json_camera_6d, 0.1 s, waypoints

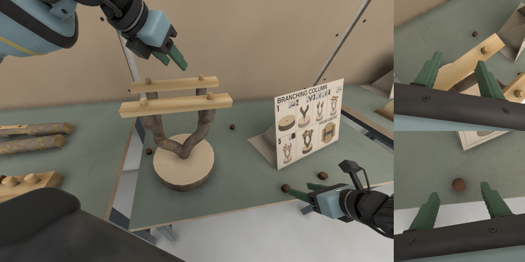R 341 190 425, -14 17 97, 97 -17 17, 65. L -61 -182 346, 41 15 90, 80 42 -44, 54. Base. Head 19 44. Camera 502, 0 -72 -69
{"right": {"position": [0.341, 0.190, 0.425], "rotation": [-0.195, -0.970, 0.146, 0.971, -0.169, 0.170], "gripper": 0.065}, "left": {"position": [-0.061, -0.182, 0.346], "rotation": [0.445, -0.894, -0.054, 0.795, 0.422, -0.436], "gripper": 0.054}, "base": [0.000, 0.000, 0.000], "head": [0.339, 0.765]}

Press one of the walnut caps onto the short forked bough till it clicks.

{"right": {"position": [0.341, 0.190, 0.425], "rotation": [-0.195, -0.970, 0.146, 0.971, -0.169, 0.170], "gripper": 0.065}, "left": {"position": [-0.061, -0.181, 0.346], "rotation": [0.435, -0.899, -0.044, 0.804, 0.410, -0.430], "gripper": 0.054}, "base": [0.000, 0.000, 0.000], "head": [0.343, 0.764]}
